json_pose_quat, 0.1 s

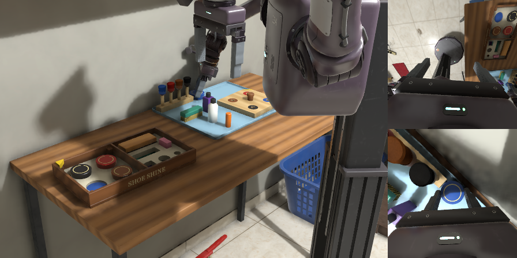R 263 -678 33, 32 0 -95, -1 -100 0, 58. L 271 131 418, 0 0 -100, 52 -85 0, 110. Base. Camera 366 1067 734, -5 -89 -44, -100 5 1
{"right": {"position": [0.263, -0.678, 0.033], "rotation": [0.000, -0.987, 0.003, -0.161], "gripper": 0.058}, "left": {"position": [0.271, 0.131, 0.418], "rotation": [0.000, 0.962, 0.272, -0.001], "gripper": 0.110}, "base": [0.000, 0.000, 0.000]}

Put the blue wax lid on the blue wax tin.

{"right": {"position": [0.263, -0.677, 0.031], "rotation": [0.001, -0.987, 0.003, -0.161], "gripper": 0.068}, "left": {"position": [0.271, 0.130, 0.418], "rotation": [0.001, 0.962, 0.272, -0.001]}}
